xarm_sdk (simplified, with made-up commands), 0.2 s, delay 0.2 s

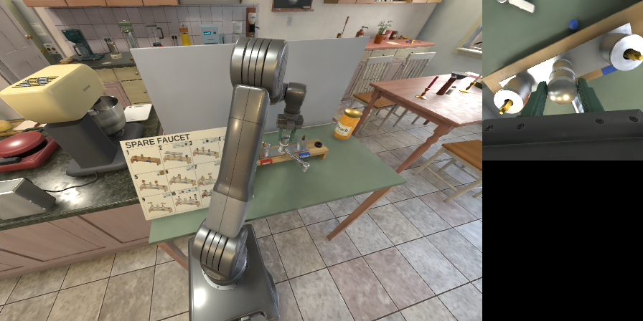R 479 -386 165, 0 0 -100, -33 -94 0, 46. Base. Head -14 46. Camera -90 -20 662, 68 -16 -72, -24 -97 0
arm.set_servo_cartesian([479.3, -385.8, 164.5, -179.9, 0.1, -19.3])
arm.set_gripper_position(353)
base.move(0.0, 0.0, 0.0)
head.move(-13.7, 45.7)

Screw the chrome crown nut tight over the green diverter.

arm.set_servo_cartesian([478.9, -385.7, 164.5, -179.8, -0.3, -10.8])
arm.set_gripper_position(440)
base.move(0.0, -0.3, 0.0)
